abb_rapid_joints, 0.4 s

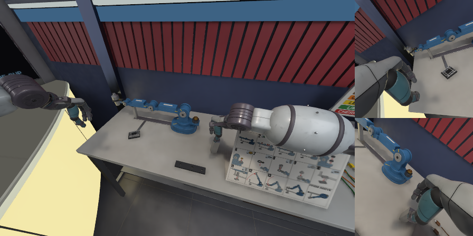R joints 97 58 -89 125 45 -71 71, 646 -178 994, 0 1 -100, 100 6 0, 39, tips 21 28 153, 30 88 155, 6 88 154. L joints 116 88 -96 118 64 -62 47, 620 500 1092, 0 -1 -100, -98 -18 0, 28, tips 21 -34 153, 30 -83 154, 5 -82 154. Torso joints 504. Base. Head 3 39. Camera 185 4 1484, 78 4 -63, 5 -100 0
T_ROB_R: MoveAbsJ [97.2,57.9,-88.5,124.6,45.0,-71.3,70.8], vmax, fine, tool0;
T_ROB_R: g_MoveTo 39.5;
T_ROB_R: Set_thumb [21.1,28.2,153.4];
T_ROB_R: Set_index [29.7,88.1,154.6];
T_ROB_R: Set_middle [6.1,88.1,154.2];
T_ROB_L: MoveAbsJ [116.1,88.3,-96.3,117.9,64.4,-62.2,46.8], vmax, fine, tool0;
T_ROB_L: g_MoveTo 28.4;
T_ROB_L: Set_thumb [21.5,-33.8,153.0];
T_ROB_L: Set_index [29.7,-82.7,154.1];
T_ROB_L: Set_middle [5.2,-82.4,154.3];
Set_torso [503.7];
Set_base [0.0,0.0,0.0];
Set_head [3.0,39.0];

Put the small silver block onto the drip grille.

T_ROB_R: MoveAbsJ [96.5,60.1,-88.7,125.0,44.3,-69.8,70.3], vmax, fine, tool0;
T_ROB_R: g_MoveTo 40.0;
T_ROB_R: Set_thumb [20.9,27.5,153.5];
T_ROB_R: Set_index [29.7,87.8,154.7];
T_ROB_R: Set_middle [6.1,88.6,154.3];
T_ROB_L: MoveAbsJ [116.2,88.3,-96.2,118.0,64.5,-62.5,46.7], vmax, fine, tool0;
T_ROB_L: g_MoveTo 28.1;
T_ROB_L: Set_thumb [21.4,-33.5,153.0];
T_ROB_L: Set_index [29.7,-83.3,154.1];
T_ROB_L: Set_middle [5.3,-82.9,154.1];
Set_torso [502.7];
Set_base [0.0,0.1,0.0];
